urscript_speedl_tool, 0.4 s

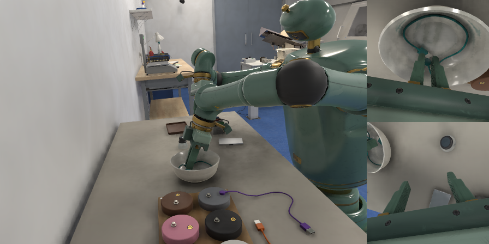R 41 287 965, -13 93 -34, -33 28 90, 70. L -10 375 737, -35 94 -2, 9 2 -100, 13. Camera 419, -2 31 95, 100 8 0

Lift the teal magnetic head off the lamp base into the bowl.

speedl(in_tool([0.000, 0.000, 0.000, 0.00, 0.00, 0.00]), a=5) # right
rq_move(94) # right
speedl(in_tool([0.021, -0.026, 0.022, 0.00, 0.00, 0.48]), a=5) # left
rq_move(255) # left
